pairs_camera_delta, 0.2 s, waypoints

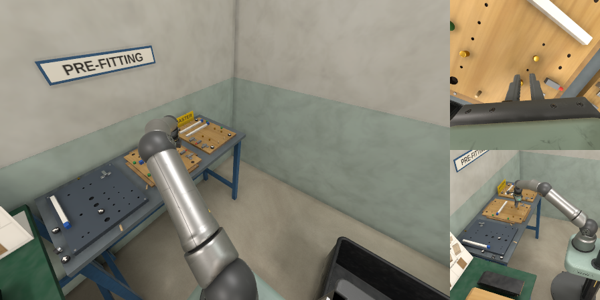R -289 29 969, -11 70 70, 4 -70 71, 17. Base. Camera 675, 0 -77 -63

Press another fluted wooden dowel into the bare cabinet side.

position x=-16 y=+21 z=-25 rotation rx=+1.0 ry=-11.5 rz=-12.7 | base forward=+0 left=+0 turn_left=+0.0
